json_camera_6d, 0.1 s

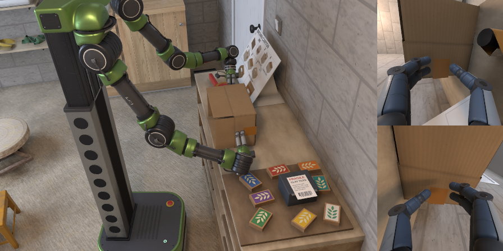R 243 56 1693, 4 -65 76, -35 -72 -60, 36, tips 0 -27 146, 12 26 146, -12 26 146. L 224 -181 1966, -4 77 -63, 9 63 77, 36, tips 0 27 145, 12 -26 146, -12 -26 147. Base. Camera 1193, -8 -79 -61
{"right": {"position": [0.243, 0.056, 1.693], "rotation": [-0.937, 0.241, 0.254, -0.348, -0.723, -0.597], "gripper": 0.036, "thumb": [0.000, -0.027, 0.146], "index": [0.012, 0.026, 0.146], "middle": [-0.012, 0.026, 0.146]}, "left": {"position": [0.224, -0.181, 1.966], "rotation": [-0.995, 0.029, 0.098, 0.094, 0.633, 0.769], "gripper": 0.036, "thumb": [0.000, 0.027, 0.145], "index": [0.012, -0.026, 0.146], "middle": [-0.012, -0.026, 0.147]}, "base": [0.000, 0.000, 0.000]}

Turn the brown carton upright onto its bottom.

{"right": {"position": [0.243, 0.054, 1.694], "rotation": [-0.728, 0.580, 0.367, -0.678, -0.524, -0.517], "gripper": 0.035, "thumb": [0.000, -0.027, 0.146], "index": [0.012, 0.025, 0.146], "middle": [-0.012, 0.026, 0.146]}, "left": {"position": [0.219, -0.169, 1.965], "rotation": [-0.852, -0.048, 0.521, 0.364, 0.661, 0.656], "gripper": 0.036, "thumb": [0.000, 0.028, 0.146], "index": [0.012, -0.026, 0.146], "middle": [-0.012, -0.026, 0.147]}, "base": [0.000, 0.000, -0.001]}
